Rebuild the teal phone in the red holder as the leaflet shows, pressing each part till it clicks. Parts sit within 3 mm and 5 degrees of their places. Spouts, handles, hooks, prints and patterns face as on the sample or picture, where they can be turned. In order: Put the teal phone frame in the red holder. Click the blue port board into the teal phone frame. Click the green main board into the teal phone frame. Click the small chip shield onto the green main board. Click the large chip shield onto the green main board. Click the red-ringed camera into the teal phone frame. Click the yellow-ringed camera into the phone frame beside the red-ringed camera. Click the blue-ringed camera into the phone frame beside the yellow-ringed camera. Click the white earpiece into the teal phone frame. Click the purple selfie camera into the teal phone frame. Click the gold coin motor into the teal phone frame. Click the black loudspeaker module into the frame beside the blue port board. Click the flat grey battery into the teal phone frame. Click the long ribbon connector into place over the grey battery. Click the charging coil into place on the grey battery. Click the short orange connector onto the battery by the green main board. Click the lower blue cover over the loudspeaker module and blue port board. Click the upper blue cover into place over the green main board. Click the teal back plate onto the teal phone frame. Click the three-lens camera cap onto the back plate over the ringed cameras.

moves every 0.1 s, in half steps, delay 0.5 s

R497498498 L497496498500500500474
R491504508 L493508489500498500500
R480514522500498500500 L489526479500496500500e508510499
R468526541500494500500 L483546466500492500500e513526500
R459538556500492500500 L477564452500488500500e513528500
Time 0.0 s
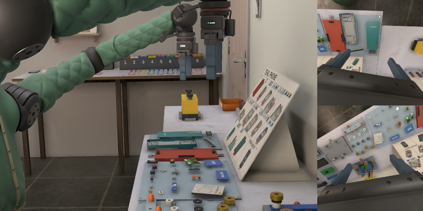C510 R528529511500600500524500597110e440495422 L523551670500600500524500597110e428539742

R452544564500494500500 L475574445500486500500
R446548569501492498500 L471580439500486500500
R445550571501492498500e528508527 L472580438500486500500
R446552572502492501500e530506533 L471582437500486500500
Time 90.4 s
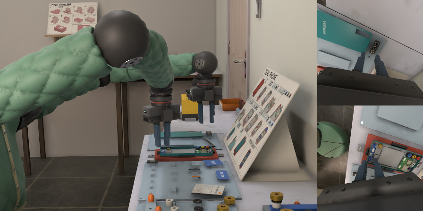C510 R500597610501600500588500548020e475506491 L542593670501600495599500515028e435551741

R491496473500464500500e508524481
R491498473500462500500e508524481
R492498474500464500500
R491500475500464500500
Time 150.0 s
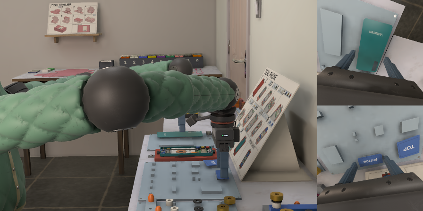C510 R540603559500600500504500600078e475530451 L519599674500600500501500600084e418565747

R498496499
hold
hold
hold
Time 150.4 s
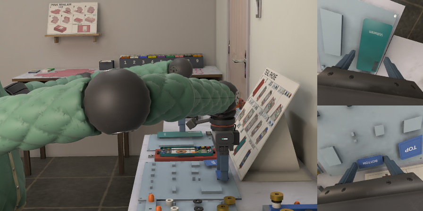C510 R540605559500600500504500600078e475531451 L519599674500600500501500600084e418565747

R497490498
R493482502
R480476525e508492526
R463474550e511486541
R450478570e515490552
R442484581e518492562
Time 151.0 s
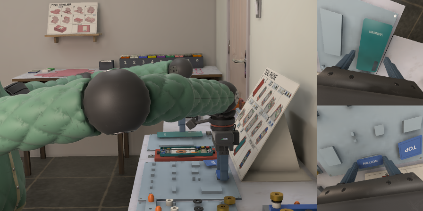C510 R540605559500600500504500600071e475531451 L519599674500600500501500600084e418565747

R440490583e518494565
R440492583e517494569
R439494584
R439496584502500501500
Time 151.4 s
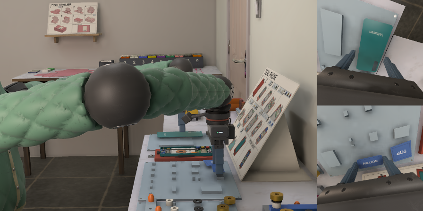C510 R536601564500600500504500600071e475528454 L519599674500600500501500600084e418565747

R439498584
R440500583
R443500580500500500500
R449502572e508502575
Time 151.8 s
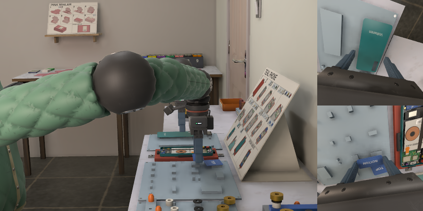C510 R524599583501600500504500600071e478524466 L519599674500600500501500600084e418565747

R461504553
R475504532
R487500513
hold
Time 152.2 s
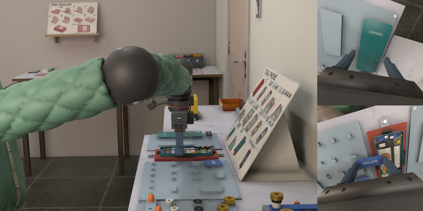C510 R511599602500600500504500600071e480523481 L519599674500600500501500600084e419565747

hold
hold
R497502500
R497506500
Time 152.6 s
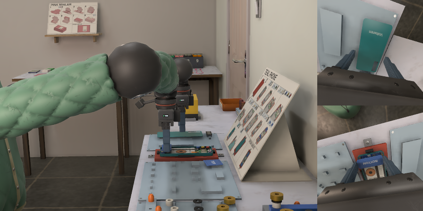C510 R503600615500600500504500600071e481522492 L519599674500600500501500600084e419565747

R498506499
R498502499
R497500498
R497498498500500500504
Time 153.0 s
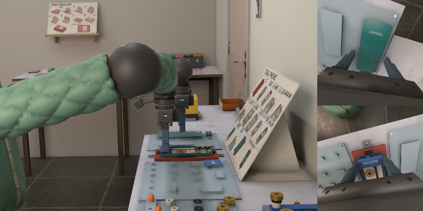C510 R502600615500600500504500600071e481522492 L519599674500600500501500600084e419565747

hold
R498498499
hold
hold
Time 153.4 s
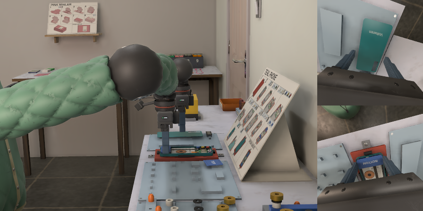C510 R502602615500600500504500600071e482523492 L519599674500600500501500600084e419565747

hold
hold
R498496499
R498492499500500500470
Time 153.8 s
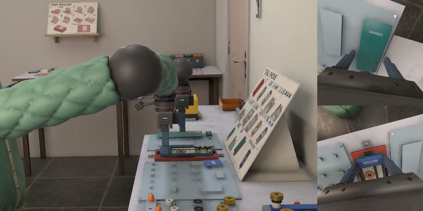C510 R502602615500600500504500600075e482523492 L519599674500600500501500600084e419565747

hold
hold
hold
hold
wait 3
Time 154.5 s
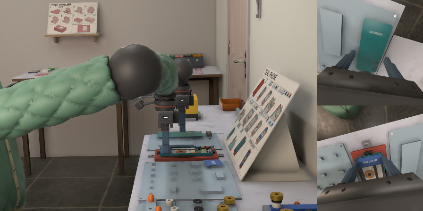C510 R502601615500600500504500600058e482523492 L519599674500600500501500600084e419565747

R496502499
R496508499
R497514498
R497522498
R497524498
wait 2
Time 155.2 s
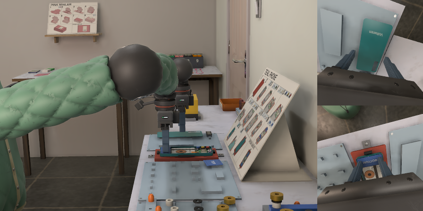C510 R502602615500600500504500600045e482523492 L519599674500600500501500600084e419565747

R497504498
R501486496500500500515
R523474477500498500500
R546466457500494500500
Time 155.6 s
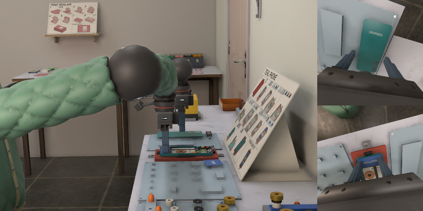C510 R502602615500600500504500600045e482524492 L519599674500600500501500600084e419565747

R567474440501492498500e500506467
R578486436501490498500e501512466
R582492434500490500500
R584498434500490500500
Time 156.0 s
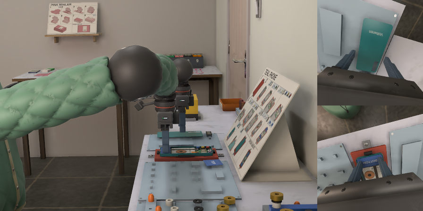C510 R503602615500600500504500600045e482524492 L519600674500600500501500600084e419565747

R578502436500492500500 L497498500
R570504443498492499500
R550506458498494499500
R529504472501496498500
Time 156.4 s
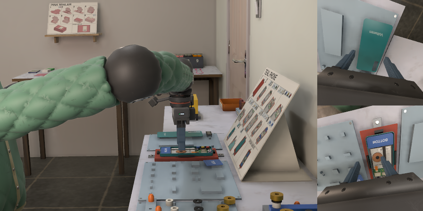C510 R516597604500600500498500600060e481523483 L519599674500600500501500600084e419565747

R514502485
hold
hold
hold
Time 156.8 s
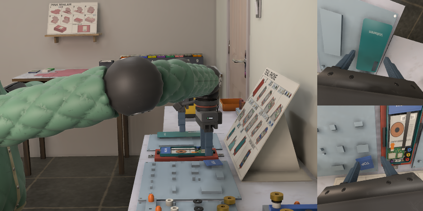C510 R534598590500600500491500600060e481528475 L519599674500600500501500600084e418565747

R490514500e505508514
R484528498
R488524499
R494514498
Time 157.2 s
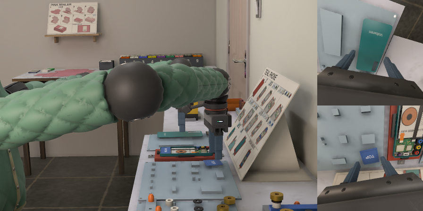C510 R539599586500600501489499599060e481530473 L519599674500600500501500600084e418565747

hold
hold
R498496499500500500491
hold
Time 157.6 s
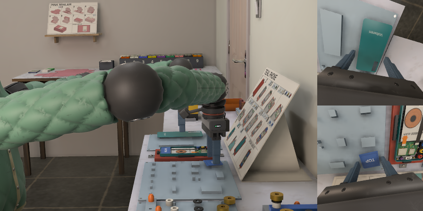C510 R537603586500600500490500599060e481530473 L519599674500600500501500600084e418565747

hold
hold
hold
hold
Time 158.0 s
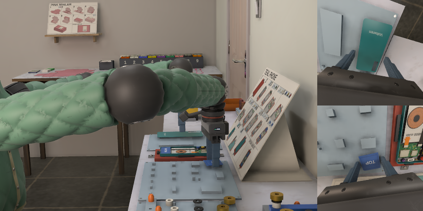C510 R537605586500600500490500599060e481531473 L519599674500600500501500600084e418565747

R497490500
R498482503500502500500
R493476522500504500500
R489476540500506500500
R491486531498506499500
R497494510
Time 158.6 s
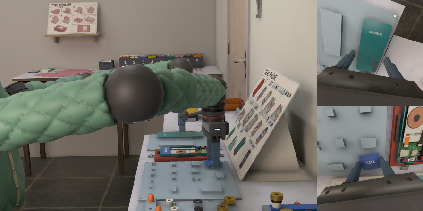C510 R537605586500600500490500599053e481531473 L519599674500600500501500600084e418565747

hold
hold
hold
hold
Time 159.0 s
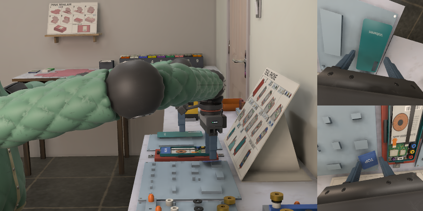C510 R536600592500600500493500600051e482529477 L519599674500600500501500600084e418565747

R497496498498508499505
R498494496497518500500
R499492494496526499500
R499490492496532499500
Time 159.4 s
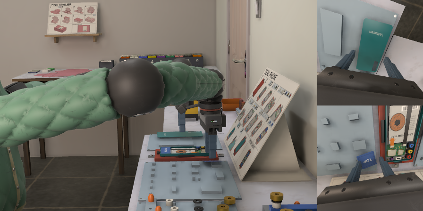C510 R536600592500600500494500600051e482529478 L519599674500600500501500600084e418565747

R497490490496536499500
R499492492494538498500
R499492492494538498500
R499492492494536498500
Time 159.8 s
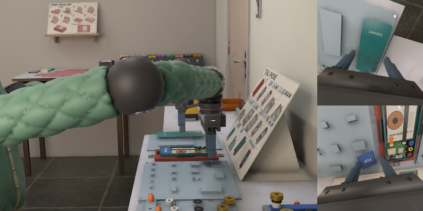C510 R536600592500600498503502600056e482528479 L519599674500600500501500600084e418565747

R499494492492536497500
R499496492492536497500e499488527
R499496492495536496500
R499496492494536495500
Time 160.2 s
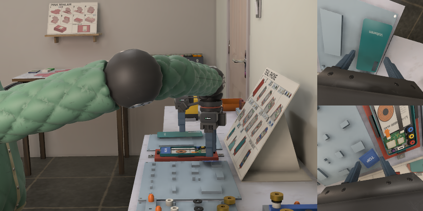C510 R536599590500600494530506595056e481525480 L519599674500600500501500600084e418565747

R499496492494536495500
R499496492494536495500
R500496490494538495500
R499496492495536494500
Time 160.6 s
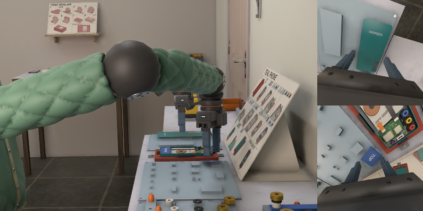C510 R536598589500599489556510583056e480521483 L519599674500600500501500600084e418565747

R498496493493534492500
R499496492493536492500e499490530
R499494492493536492500
R499492492493536492500
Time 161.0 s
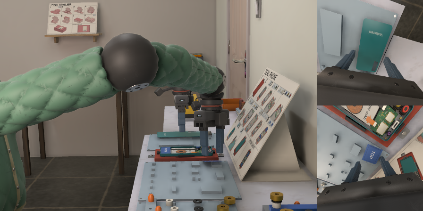C510 R537598587499599484577511563056e479517485 L519599674500600500501500600084e418565747

R499496492493534492500
R499494492495532494500
R499494494496524495500
R498496496498514496500
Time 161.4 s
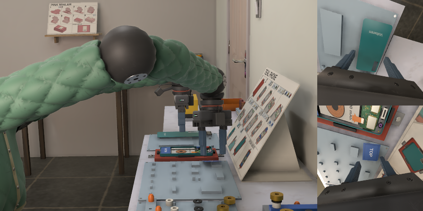C510 R537598586500598479592509539056e478513488 L519599674500600500501500600084e418565747

R497496498500506497500
hold
hold
hold
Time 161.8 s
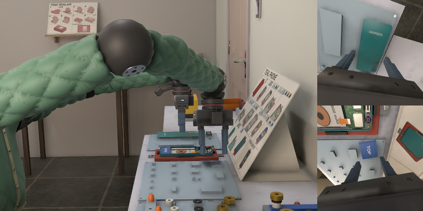C510 R537597584499597475599505514056e477510491 L519599674500600500501500600084e418565747

R497514500
R498530503502498501500
R497530500
R498518496502500501500
hold
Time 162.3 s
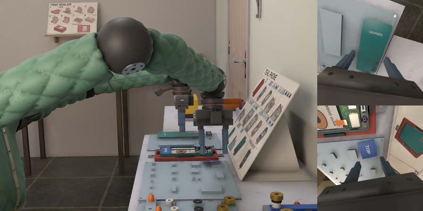C510 R537597584499597475599504510056e477509491 L519599674500600500501500600084e418565747

R498500496
R497496498501500498491
hold
R498496499500500500500
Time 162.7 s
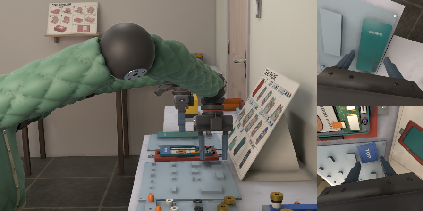C510 R537603584499597475599504511056e478512492 L519599674500600500501500600084e418565747

hold
hold
hold
R498484503
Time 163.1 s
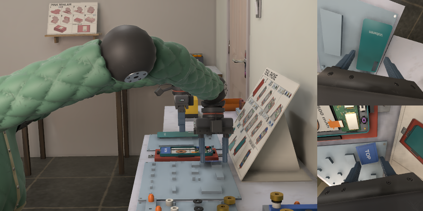C510 R537604584498597476599504511056e478513491 L519599674500600500501500600084e418565747

R497474510
R490474533510506497500e501502521
R483482558521514496500e504510518
R479492572526516495500
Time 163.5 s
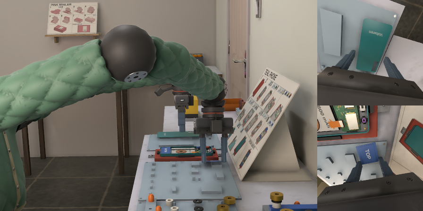C510 R537604584498597476599504511049e478513491 L519599674500600500501500600084e418565747

R479500575528516497500
R483504560521514499500
R488504539514510498500
R492500519
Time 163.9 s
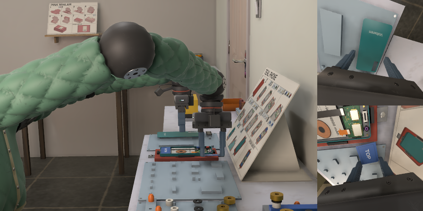C510 R536600589499598481600503508049e478511492 L519599674500600500501500600084e418565747

hold
hold
R497498498
hold
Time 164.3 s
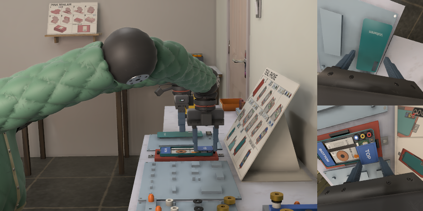C510 R533600604500600498600500497049e479514494 L519599674500600500501500600084e418565747

hold
R497500498 L490514500
R497504498 L484528501
R498504499 L489524501
R498504499 L496512499
L500504497
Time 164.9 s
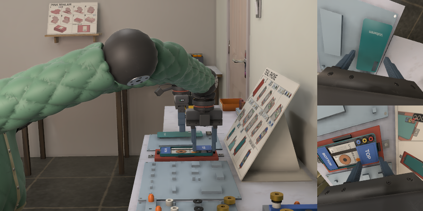C510 R532601605500600499600500496049e479515494 L519599674500600500501500600084e418565747

hold
hold
R498498499502500501504 L497496500500500500491
hold
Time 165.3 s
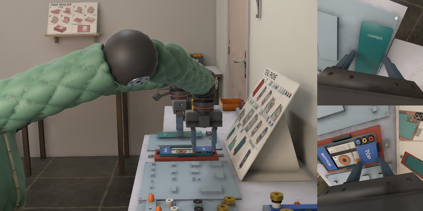C510 R532602605500600499600500496049e479516494 L517604675500600500501500600084e416567748

L497496498
hold
hold
hold
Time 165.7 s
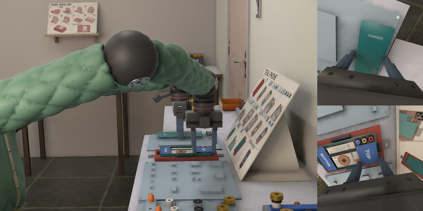C510 R532602605500600500600500496049e479516494 L517605674500600500501500600084e416567748

R496496499
R497494500500500500470
R499492512
R498494522
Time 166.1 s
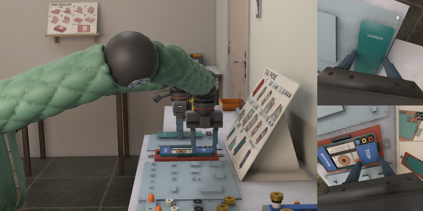C510 R532602605500600500600500496053e479516494 L517605674500600500501500600077e416567748

R497496523
R498496519
hold
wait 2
R498502499
